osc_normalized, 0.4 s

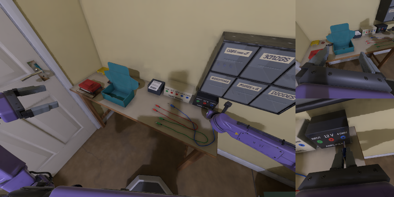R 546 -395 847, 75 -32 -58, -39 -92 0, 13. L 388 432 1097, 81 -49 -32, -58 -77 -28, 94. Base. Camera 130 5 1387, 69 4 -73, 6 -100 0

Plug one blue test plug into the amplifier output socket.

[0.097, -0.038, -0.001, -0.007, 0.000, 0.000, 1.00, 0.000, 0.000, 0.000, 0.000, 0.000, 0.000, -1.00, 0.000, 0.000, 0.000]
